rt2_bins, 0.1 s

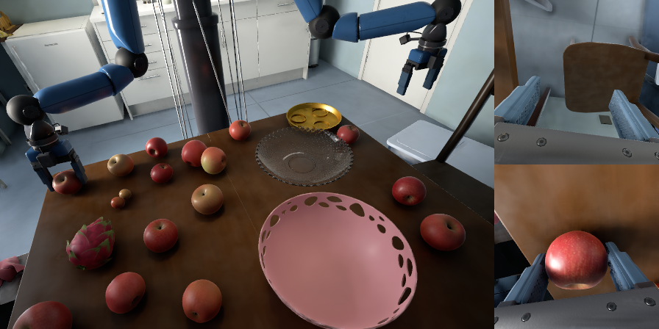R 331 -502 32, 17 0 -98, 0 100 0, 75. L 393 624 137, 0 0 -100, 0 100 0, 94. Base. Camera 1023 -126 544, -74 18 -65, 29 95 -6

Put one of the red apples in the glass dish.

0 129 128 128 128 128 128 64 128 128 128 128 128 128 0 128 128 128
